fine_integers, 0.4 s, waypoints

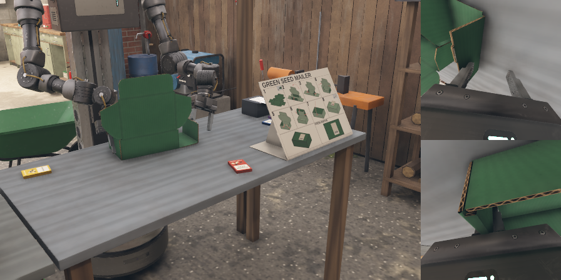R 535 -130 22, 41 -3 -91, 6 100 0, 9. L 548 239 50, 36 -38 -85, 6 92 -39, 73. Base. Camera 1937 -593 574, -79 50 -34, 54 84 -2
53532,-12992,2184,862,27124,-181,914,54808,23904,4992,-258,27148,-5602,7289,0,0,0

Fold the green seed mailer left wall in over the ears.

53660,-12857,1846,825,26958,-157,683,54458,19691,6730,-1514,25097,-8538,7312,3,0,-4
